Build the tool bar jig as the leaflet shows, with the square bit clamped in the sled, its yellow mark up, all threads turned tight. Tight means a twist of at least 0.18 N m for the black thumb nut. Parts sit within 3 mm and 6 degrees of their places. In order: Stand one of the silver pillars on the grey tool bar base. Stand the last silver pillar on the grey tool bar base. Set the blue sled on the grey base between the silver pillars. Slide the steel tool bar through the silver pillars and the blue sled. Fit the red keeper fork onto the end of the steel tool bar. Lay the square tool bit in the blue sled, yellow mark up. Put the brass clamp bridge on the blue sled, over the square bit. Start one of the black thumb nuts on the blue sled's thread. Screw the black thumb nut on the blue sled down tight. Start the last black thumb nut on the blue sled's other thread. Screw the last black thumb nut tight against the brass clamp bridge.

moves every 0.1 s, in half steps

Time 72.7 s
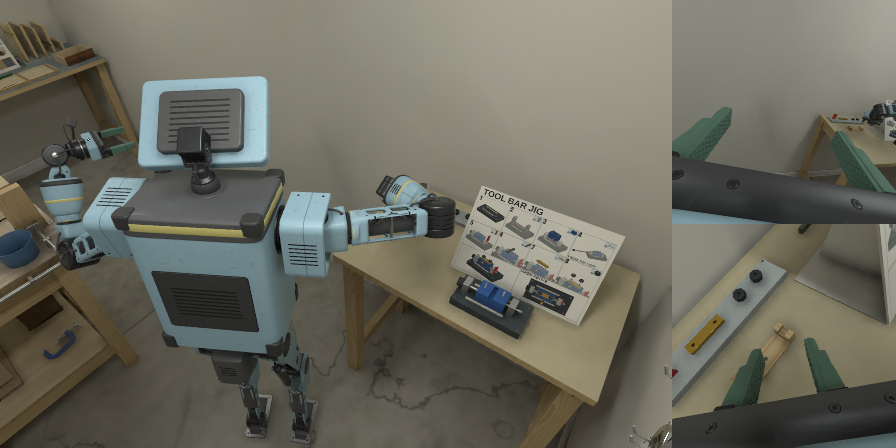C543 R568758530567573516523500403045e557689454 L316676548579509560561500420110e284732470

R489496590502462500500
R487498590502462502505
R489500590500462502500e490496538
R491500594500462500500
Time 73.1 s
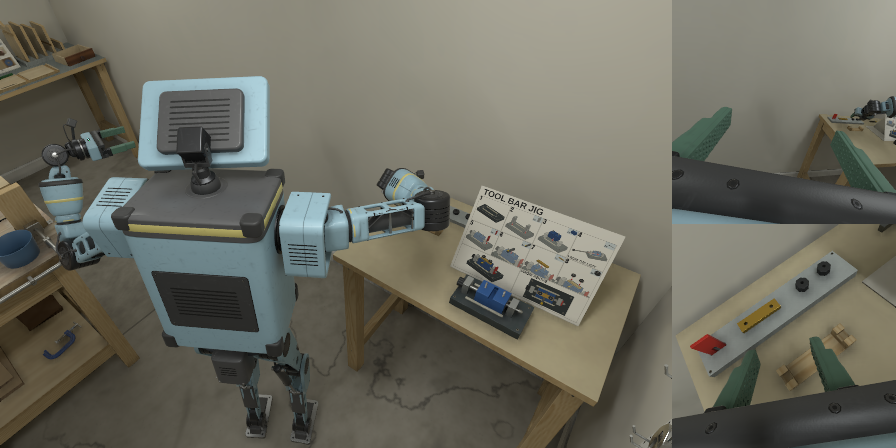C543 R565758550559573534550501413056e555689462 L316676548579509560561500420110e284732470

R491500598502462500500
R491502598500464500500
R493502598500466502500
R493504592502468502500e475502554
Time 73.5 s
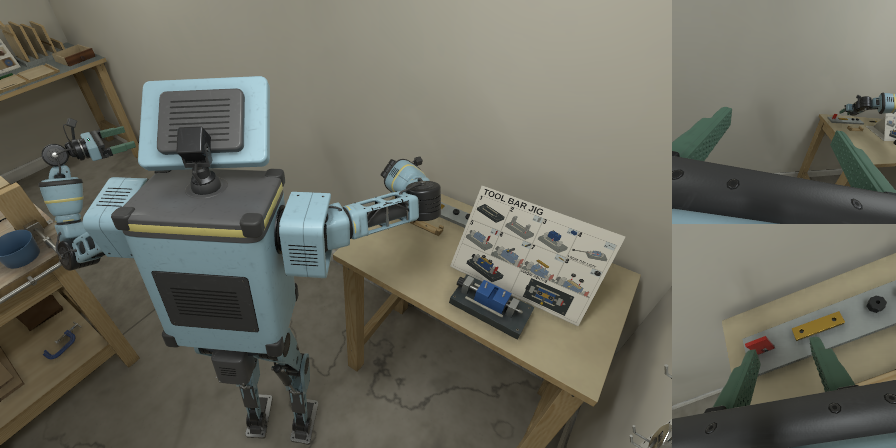C543 R563758572547573549572501430056e551691474 L316676548579509560561500420110e284732470

R495504570502476500500
R498504546500486500500
R500506522500494500500
R500510504
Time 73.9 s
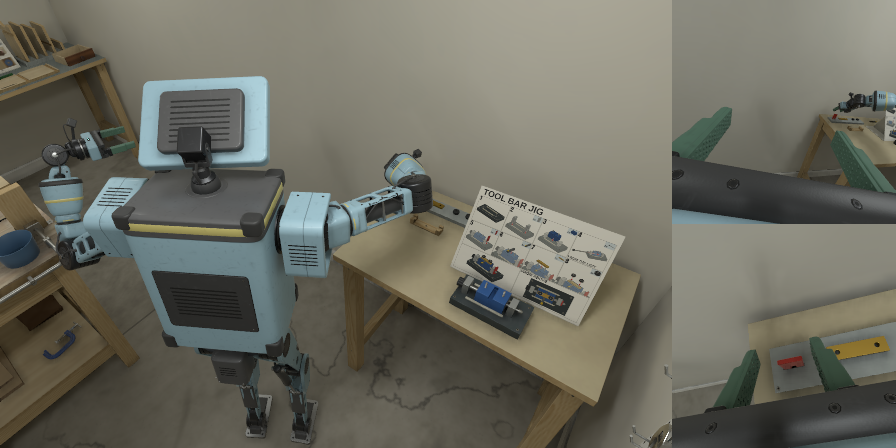C543 R563760583540573555580501440056e547691481 L316675548579509560561500420110e284732470

R500508498
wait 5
R502500500
hold
hold
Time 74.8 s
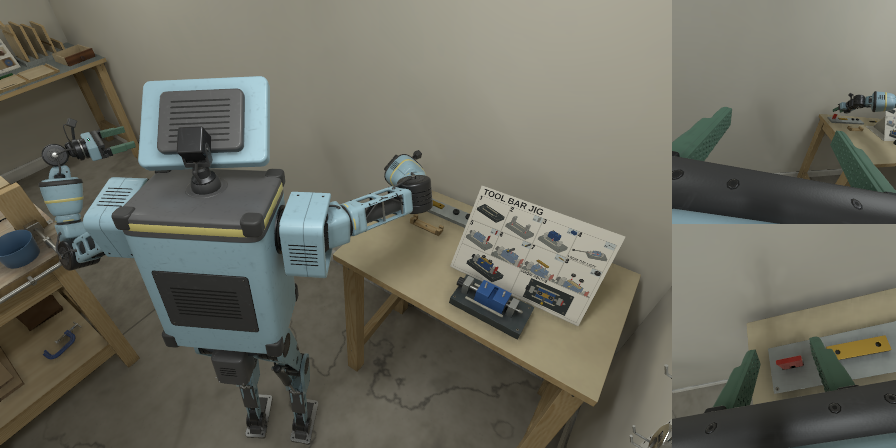C543 R563761583540573555580501440056e547692481 L316676548579509560561500420110e284732470

hold
R500514500500498500500
R502528500500498498500
R502536502
